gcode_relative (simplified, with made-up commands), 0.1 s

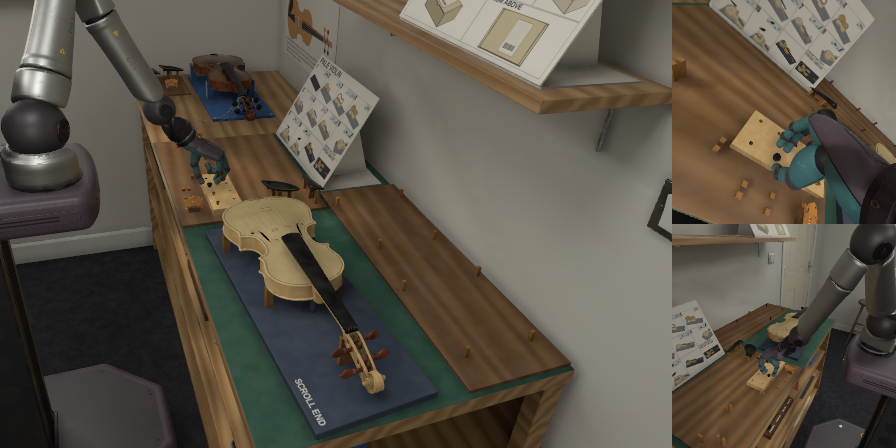R 432 195 51, 0 0 -100, 100 -1 0, 24, tips 15 28 124, 23 67 125, 7 66 125, -10 40 66, -21 39 60. Base. Camera 150 -1195 775, 37 77 -52, 92 -39 8

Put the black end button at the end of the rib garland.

G91 G1 X0.0 Y0.0 Z0.0 A0.0 B0.0 C0.0 S23.8
